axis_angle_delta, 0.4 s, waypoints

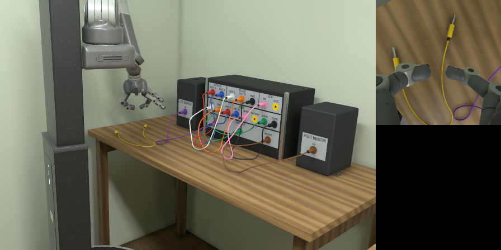R 327 324 129, 21 34 -92, 94 -32 10, 22, tips 0 -24 158, 30 125 157, 0 22 160, -30 125 157. Camera -419 -1528 599, 47 84 -27, 88 -48 3

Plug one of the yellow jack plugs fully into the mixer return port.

position: 2.3 6.1 -1.5; rotation: -0.05 0.08 -1.00 6.4; gripper: 2.2; thumb: 0.0 -0.1 0.0; index: 0.0 0.0 0.0; middle: 0.0 -0.1 -0.1; ring: 0.0 0.0 0.0
